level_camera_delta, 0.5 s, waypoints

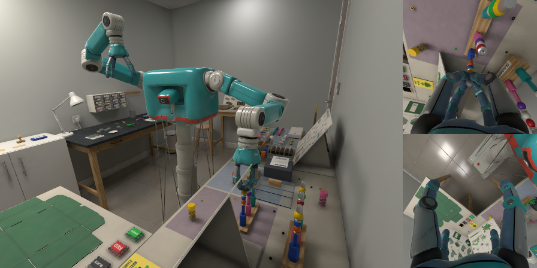R -365 -21 916, 0 100 0, 85 0 -53, 126, tips 0 -73 123, 72 0 123, 0 72 123, -72 0 123. L 120 337 521, -9 99 -14, 83 15 53, 7, tips 0 9 123, 9 0 123, 0 -12 123, -11 0 124. Base. Camera 496, -1 29 96, 100 5 0

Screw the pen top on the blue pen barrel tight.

R500500500 L500501500493571490493t500494497i491500495m500511494r512500494
